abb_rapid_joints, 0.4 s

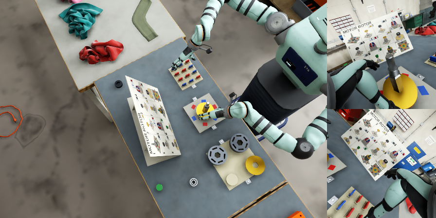R joints 66 88 -50 109 94 -73 67, 541 -340 183, 1 5 -100, 100 -3 1, 81, tips 13 -22 98, 18 102 96, 3 104 96. L joints 84 36 -74 96 62 -62 108, 556 -64 102, 0 -45 -89, -99 12 -5, 81, tips 14 21 98, 18 -98 99, 4 -99 100. Torso joints 230. Base. Camera 930 186 1279, -14 -31 -94, -86 50 -4
T_ROB_R: MoveAbsJ [66.0,87.5,-49.8,108.7,93.5,-73.5,66.7], vmax, fine, tool0;
T_ROB_R: g_MoveTo 80.6;
T_ROB_R: Set_thumb [12.7,-21.6,97.6];
T_ROB_R: Set_index [17.8,101.9,96.1];
T_ROB_R: Set_middle [3.3,104.3,96.4];
T_ROB_L: MoveAbsJ [83.6,35.8,-73.6,95.5,61.8,-62.0,108.2], vmax, fine, tool0;
T_ROB_L: g_MoveTo 80.6;
T_ROB_L: Set_thumb [13.7,20.7,97.6];
T_ROB_L: Set_index [18.2,-98.0,98.6];
T_ROB_L: Set_middle [3.6,-99.1,99.6];
Set_torso [229.6];
Set_base [0.0,0.0,0.0];

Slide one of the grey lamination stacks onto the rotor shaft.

T_ROB_R: MoveAbsJ [71.9,75.9,-52.3,114.9,87.6,-81.0,91.9], vmax, fine, tool0;
T_ROB_R: Set_thumb [12.6,-21.9,97.1];
T_ROB_R: Set_index [17.8,97.6,99.3];
T_ROB_R: Set_middle [3.3,99.1,100.2];
T_ROB_L: MoveAbsJ [79.0,49.2,-72.5,91.0,79.9,-41.9,74.4], vmax, fine, tool0;
T_ROB_L: g_MoveTo 80.1;
T_ROB_L: Set_thumb [14.4,19.4,98.3];
T_ROB_L: Set_index [18.1,-97.4,98.9];
T_ROB_L: Set_middle [3.6,-98.4,100.0];
Set_base [0.1,-0.1,0.0];
